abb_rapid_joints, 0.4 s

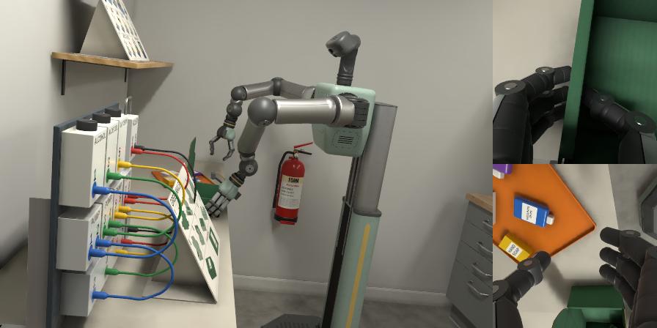R joints 105 64 -113 113 -70 -6 -29, 517 -343 1015, 21 3 -98, -95 24 -19, 53, tips 0 -36 145, 23 35 146, 0 35 147, -23 35 147. L joints 88 19 -127 108 -56 -47 -95, 541 116 877, 57 7 -82, 1 -100 -8, 7, tips 0 15 143, 23 -10 144, 0 -10 144, -23 -10 144. Torso joints 826. Base. Camera 579 1816 1451, -9 -97 -21, -99 6 13
T_ROB_R: MoveAbsJ [104.8,64.1,-112.8,112.8,-69.5,-5.6,-29.1], vmax, fine, tool0;
T_ROB_R: g_MoveTo 52.7;
T_ROB_R: Set_thumb [0.0,-35.7,144.7];
T_ROB_R: Set_index [23.0,34.7,146.3];
T_ROB_R: Set_middle [0.0,34.7,146.7];
T_ROB_R: Set_ring [-23.0,34.8,146.8];
T_ROB_L: MoveAbsJ [88.4,19.3,-127.1,107.6,-55.6,-47.2,-94.9], vmax, fine, tool0;
T_ROB_L: g_MoveTo 7.1;
T_ROB_L: Set_thumb [0.0,14.5,142.9];
T_ROB_L: Set_index [23.0,-10.0,144.1];
T_ROB_L: Set_middle [0.0,-10.2,144.0];
T_ROB_L: Set_ring [-23.0,-10.2,143.5];
Set_torso [826.4];
Set_base [0.0,0.0,0.0];

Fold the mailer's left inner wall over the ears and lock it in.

T_ROB_R: MoveAbsJ [99.7,59.7,-112.8,95.6,-67.0,-1.6,-25.6], vmax, fine, tool0;
T_ROB_R: g_MoveTo 85.5;
T_ROB_R: Set_thumb [0.0,-52.3,144.7];
T_ROB_R: Set_index [23.0,50.3,146.4];
T_ROB_R: Set_middle [0.0,50.3,146.8];
T_ROB_R: Set_ring [-23.0,50.3,146.9];
T_ROB_L: MoveAbsJ [89.7,19.5,-125.3,112.4,-62.1,-48.1,-88.2], vmax, fine, tool0;
T_ROB_L: g_MoveTo 25.9;
T_ROB_L: Set_thumb [0.0,25.8,144.0];
T_ROB_L: Set_index [23.0,-21.9,146.1];
T_ROB_L: Set_middle [0.0,-21.8,146.1];
T_ROB_L: Set_ring [-23.0,-24.0,145.7];
Set_base [-0.1,0.0,0.0];
